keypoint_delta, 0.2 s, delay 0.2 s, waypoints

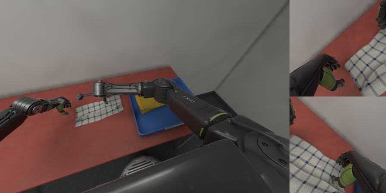R -259 536 400, 0 100 -1, -37 1 93, 45, tips 15 19 124, 21 78 126, 4 79 125, -12 77 122, -28 78 109. L -480 535 320, 0 100 -2, 26 -2 -97, 39, tips 15 -20 124, 21 -74 126, 4 -75 125, -12 -75 122, -27 -77 109. Base. Camera 608, 0 78 62, 100 0 0

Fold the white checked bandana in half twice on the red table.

R511498521493501509506500494t500507499i500493499m500496500r500499500l500498500 L509501515499499496495499504t500501500i500500500m500500500r500500500l500500500 B500500500
